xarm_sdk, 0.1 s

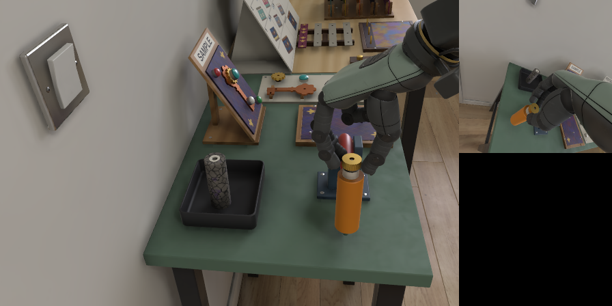R 602 58 166, 0 0 -100, 87 -50 0, 25, tips 19 34 149, 31 78 150, 8 78 150, -14 51 68. Base. Camera 688 538 530, 13 -80 -58, -99 -9 -10
arm.set_servo_cartesian([602.0, 57.7, 165.8, -180.0, 0.0, 60.3])
arm.set_gripper_position(183)
arm.move_thumb(19.0, 34.3, 149.0)
arm.move_index(31.1, 78.3, 150.1)
arm.move_middle(7.9, 78.1, 149.8)
arm.move_ring(-13.5, 51.4, 67.8)
base.move(0.0, 0.0, 0.0)

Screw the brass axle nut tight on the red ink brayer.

arm.set_servo_cartesian([601.9, 57.1, 165.7, -180.0, 0.0, 77.0])
arm.set_gripper_position(181)
arm.move_thumb(19.2, 34.1, 149.0)
arm.move_index(31.1, 77.9, 150.1)
arm.move_middle(7.9, 77.4, 149.7)
arm.move_ring(-13.5, 50.2, 74.1)
base.move(-0.2, 0.0, 0.0)
